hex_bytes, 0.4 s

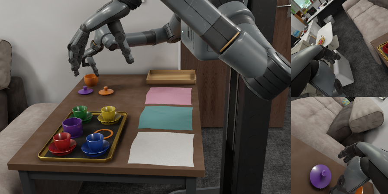R -308 486 1508, 0 100 3, -97 -1 24, 91, tips 17 -7 124, 28 100 125, 6 101 125, -13 41 66. L -103 196 701, 0 100 0, 100 0 9, 96, tips 17 13 122, 29 -106 123, 6 -107 125, -18 -107 121. Base. Camera 584, -2 38 92, 100 4 0

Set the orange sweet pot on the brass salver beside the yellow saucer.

44190382D8007FD8C00E5800800800800800800800800800800800800800800800800800800000800800800800800800800800800800800800800800800
